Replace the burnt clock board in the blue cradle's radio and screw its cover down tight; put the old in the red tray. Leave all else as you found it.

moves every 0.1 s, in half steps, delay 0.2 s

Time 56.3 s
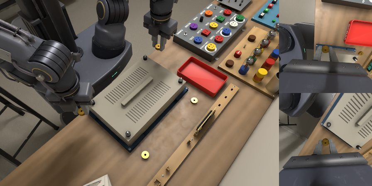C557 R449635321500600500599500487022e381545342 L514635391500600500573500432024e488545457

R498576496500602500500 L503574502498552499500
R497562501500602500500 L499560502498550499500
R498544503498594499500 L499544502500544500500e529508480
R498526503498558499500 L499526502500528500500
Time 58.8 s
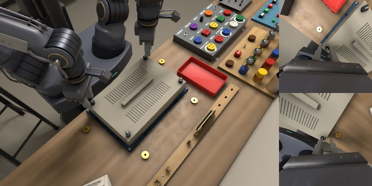C557 R454637334499600500481499402026e384544340 L501637385500600500480500402027e490545455

R500524504500506500486 L496524500500506500485
R499512502500502500500 L499512502
hold
hold
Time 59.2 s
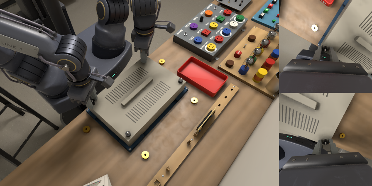C557 R454642335500600500474500403026e387544339 L500642385500600500474500403027e492545452

hold
R499498502500500500495
L499498502500500500496
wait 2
R499490502 L499490502
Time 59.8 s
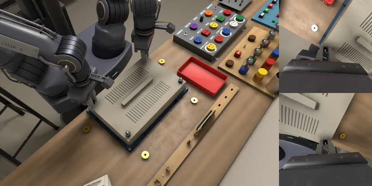C557 R454642335500600500473500404015e387544339 L500643385500600500474500403015e492545452

R499478502 L499478502
R499466502 L499466502
R499460497 L502460501500502500500
R500464481500504500500 L519464500500506500500
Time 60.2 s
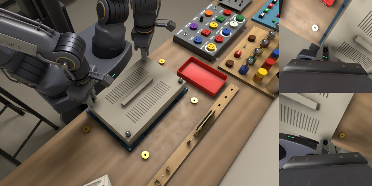C557 R454638335500600500473500404015e385544340 L500638385500600500474500403015e490545454

R501472461500510500500 L539472501500510500500
R502484428500512500500 L571484500500512500500
R504496406500512500500 L594496500500512500500
R506512412500514500500 L589512501500512500500
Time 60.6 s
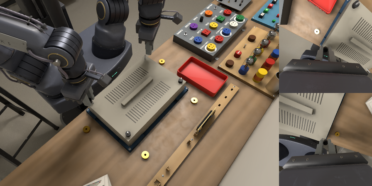C557 R455632329500600500469500405015e383544341 L506633385500600500469500405015e489545456

R504530429497514501500 L568530500501512498500
R501560456497512501500 L542560500499512497500
R501584475498512499500 L525586501498512499500
R499590490498512499500e547506473 L511590502498514499500
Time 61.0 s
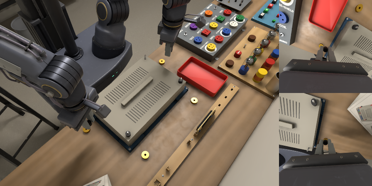C557 R456639311500600500459500409015e391545335 L524640385500600500459500409015e497546449

R498576499498512499500e543506480 L502576501500512500500
R499550502 L497550501500508500500
R499528502500502500510 L497528501500504500510
hold
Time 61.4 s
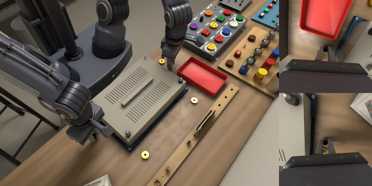C557 R456656309500600500452499412015e400547330 L526656385500600500452500412015e504548442

L499502502
hold
R499500502
hold
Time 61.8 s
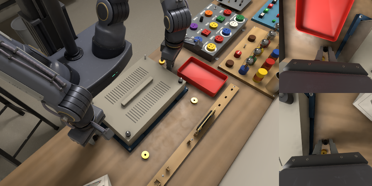C557 R456657309500600500452500412025e401547329 L526658385500600500451500413025e505549441

hold
hold
R497482501 L499482502
R499462502 L499462502
R502436501 L498436499498506499500
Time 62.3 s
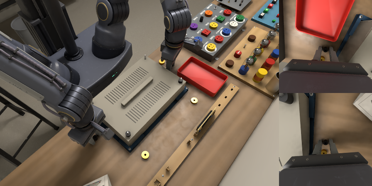C557 R456657309499600500452500412025e401547329 L526657385499600500451500413025e505549441

R504416500501498498503 L499416494499512497503
R517410499 L502410482500514500500
R535422496500498500500 L505420465502516501500
R561452493 L509452440500516500500
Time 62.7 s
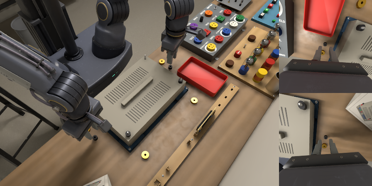C557 R457642309500600500453500412026e394545334 L526642384501600499446500416025e499546447

R582478490500496500500 L513480419500516500500
R596498489 L517498405500516500500
R595510491500498500500 L517508405500514500500
R570526494500498500500 L510524431500514500500
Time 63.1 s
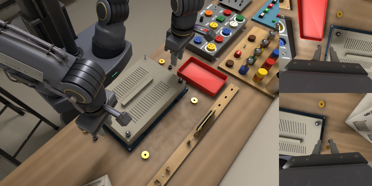C557 R472633307500600500455500411028e400546332 L529633369500600500437500423028e502547441

R540538497500496500500 L505538458498514499500
R514536500 L501538484498510499500
R504528500498500499484 L499530497498504499484
R499516502 L499516502
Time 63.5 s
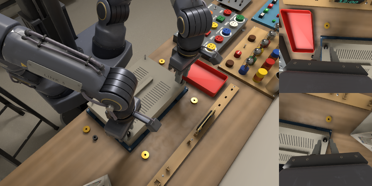C557 R485639306499600500457500410028e415550327 L531639356500600500429500430028e510552427

R497504501 L499504502500500500500
hold
L499498502
hold
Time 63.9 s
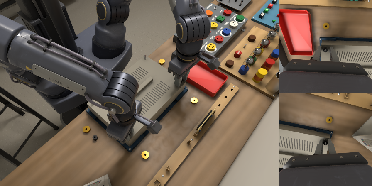C557 R485642306500600500456500410015e417551326 L531643356500600500428500430017e511553425

hold
R499498502500500500496
L499498502500500500497
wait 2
R499490502 L499490502
R499478502 L499478502
R499466502 L497466501
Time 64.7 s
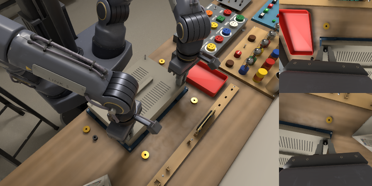C557 R485642306500600500456500410015e417551326 L531643356500600500428500430014e511553425

R496460500500498500500 L498460499500502500500
R486464492500490500500 L502464485500512500500
R476472478500480500500 L507472467500524500500
R461486464500476500500 L514484440500530500500e527526453
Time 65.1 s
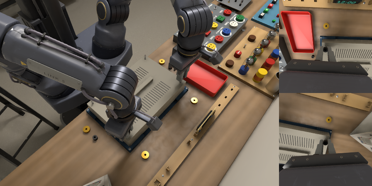C557 R485636306500600500457500410015e415550327 L531636356500600500428500431014e510552427

R450500455500476500500 L519496425500532500500e530538436
R453524459500476500500 L517518431500532500500e526540436
R464546471500476500500 L511538448498530499500e523536448
R479570485500476500500 L507566469499530497500
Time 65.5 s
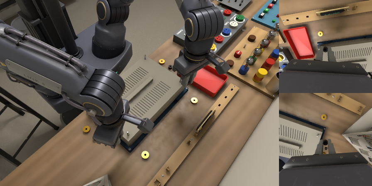C557 R478633299500600500472500404015e409549327 L535633344500600500415500447014e514557418

R488586493500476500500 L503588483498530499500
R495578497500476500500 L501586494500530500500
R499558502498478499500 L500566500500528500500
R499536502498486499500 L499540502498518499500
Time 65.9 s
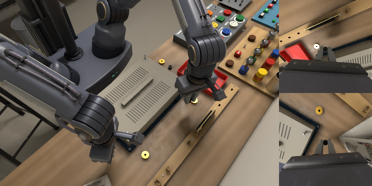C557 R473648294500600500490500401015e410551322 L536646336500600500405500468014e519565409

R499522502500494500510 L498524503498508499511
R499508502500498500500 L499510502
L499502502
hold
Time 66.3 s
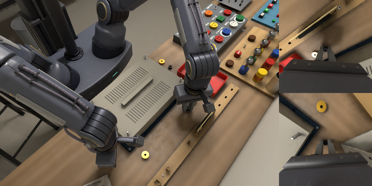C557 R473657294500600500501500400015e413554319 L537657336500600500402500482014e522568407

hold
hold
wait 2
R499482502 L499484502
R499464502500498500500 L499466502500502500500
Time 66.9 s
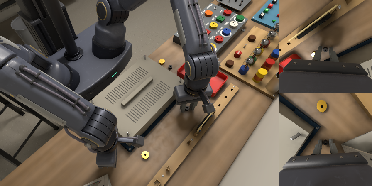C557 R473657294500600500501500400025e413554319 L537657335500600500402500481025e522568407

R499440502500488500500 L497446508500514500500
R500424504500478500500 L496438514500526500500
R503412514500472500500 L490442527500532500500
R509418527500472500507 L485456543500532500493
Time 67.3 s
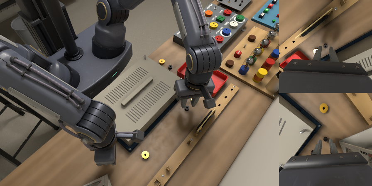C557 R473648294500600500507500400025e410552321 L536649336500600500401500488025e521566409

R517442541500472500500 L480470563500532500500
R523466557500472500500 L473478580500532500500
R529486577500472500500 L471484588500532500500
R534496592500472500500 L470484590502532501500
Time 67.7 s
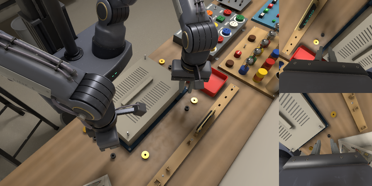C557 R475633301500600500528500404032e405549325 L533641347500600499401500513018e518560419

R538500602500472500500 L469484594502532501500
R540500603500472500500 L460486602503532502500
R537498603500472500500 L462484599500532500500
R539500600500472500500 L469484591502532501500
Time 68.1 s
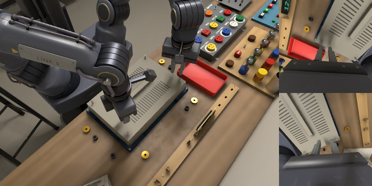C557 R483632320500600500548500412032e408548328 L527638366500600499407500536018e512552436

R536508589500472500500 L472486591502532501500
R529518575501474498500 L471486588502532501500
R516530546501476498500 L474488571502528501500
R506540520500482500500 L479490553502522501500
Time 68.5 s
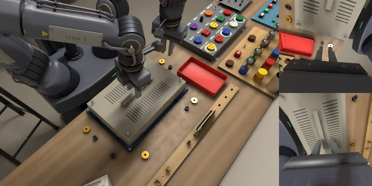C557 R491634341500600499565500424032e417549331 L520634386500600499418501557018e497546453

R502536508500490500500 L486492534500512500500
R498526503501496498468 L492494524
hold
R498502499
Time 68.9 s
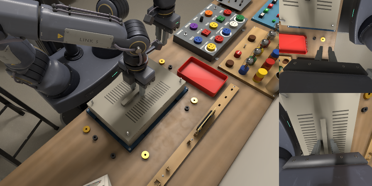C557 R493642346500600500574500432032e423551330 L516633397500600499427501568018e482544462

L497500501
hold
L497498501
hold
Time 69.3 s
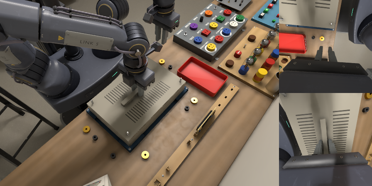C557 R493642346500600500574500432016e423551330 L516633398500600499426500568018e482544462

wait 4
R497494501
R497486501
R499472502
R497458501
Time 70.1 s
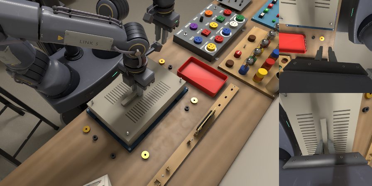C557 R493642346500600500573500432015e423551330 L516633398500600499426500568018e482544462

R489438503
R479428503
R461438502
R442452494 L497498498500500500491
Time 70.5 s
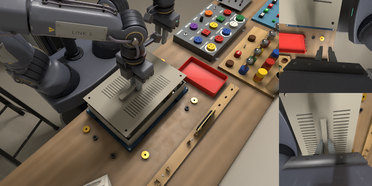C557 R491631346501600500573499432015e419549331 L516633398500600499426500568018e482544462

R423470468 L487498490
R411484442 L475498475
R408492424 L455500455
R413496417 L437500435
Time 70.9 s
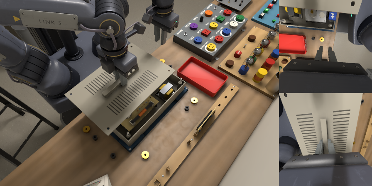C557 R478623341501600500574499432015e405545333 L514632396500600499426500568018e482544462

R412498414 L427500424
R414498415 L422498421
R415498416 L421498422500500500500e566514428
R415498416 L422498421
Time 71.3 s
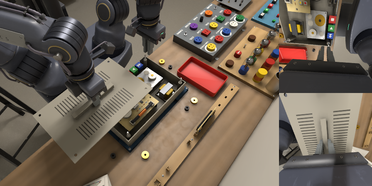C557 R459622323501600500574499432015e386544338 L501633381500600500426500568009e492545455

R415498416 L422500418
R423496423 L422500421
R442496442 L422502421
R463498465 L428508427
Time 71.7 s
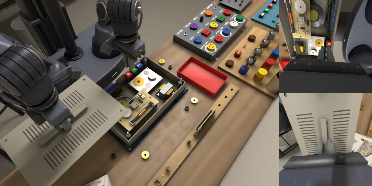C557 R441622304501600500574500432015e377545345 L484632363500600500426500568009e505549437

R482498484499500502500 L443520441
L458530457
L479534480
L493532496
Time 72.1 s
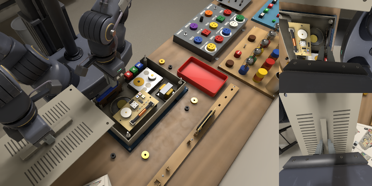C557 R434623297500600500574500432015e376545346 L470636348500600500426500568009e505553415

L499518502
L501506503
hold
hold
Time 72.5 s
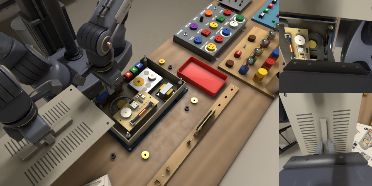C557 R434622297500600500574500432015e376545346 L468641346500600500426500568009e505555409

hold
hold
R501496503
hold
hold
R501498503
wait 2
L498508503
L498516503
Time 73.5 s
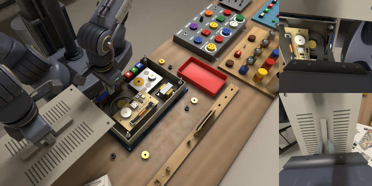C557 R434622297500600500574500432015e376545346 L468641346500600500426500568009e505555410

L500522504
L501522503500500500491
L499514502
hold
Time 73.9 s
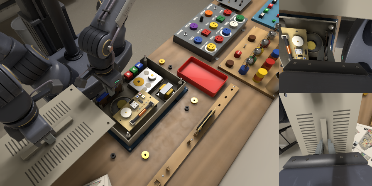C557 R434622297500600500574500432015e376545346 L468645347500600500426500568009e505555408

hold
L501498503
hold
hold
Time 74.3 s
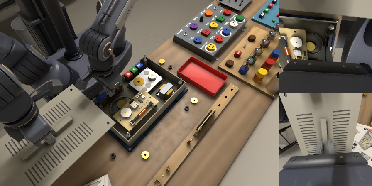C557 R434622297500600500574500432015e376545346 L468646346500600500426500568001e506556407

L499492502
L499484502
L501472503
L501458503
L501438503
